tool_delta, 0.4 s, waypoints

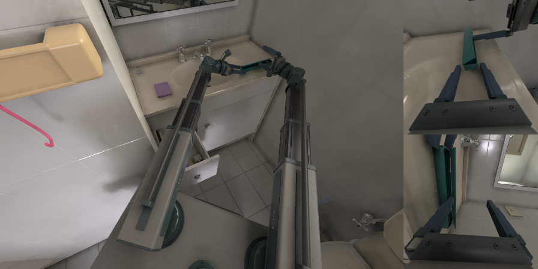R 341 468 871, -42 7 90, -3 -100 6, 80. L 231 537 847, 85 36 39, 41 1 -91, 47. Camera 1344, 0 81 58, 100 0 0

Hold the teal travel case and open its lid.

R500500500 L500500499500500500453
